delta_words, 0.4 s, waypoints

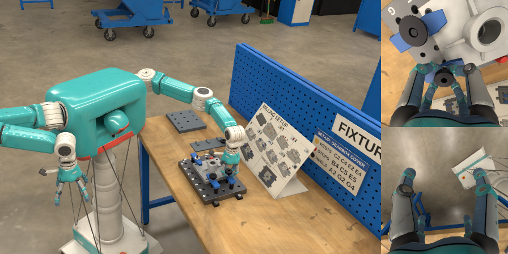R -387 913 967, -1 100 1, 49 0 87, 126, tips 0 -73 123, 72 0 123, 0 72 123, -72 0 123. L 235 991 1216, 0 100 0, -68 -1 73, 18, tips 0 16 121, 15 0 121, 0 -15 121, -15 0 120. Base. Camera 1079, 3 53 85, 100 -6 0

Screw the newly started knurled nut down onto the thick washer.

R left 1 tipaway 0t500500500i500500500m500500500r500500500 L right 1 up 7 near 1 cw 10 close 15t500485491i481502488m500519489r519502489 B500500500
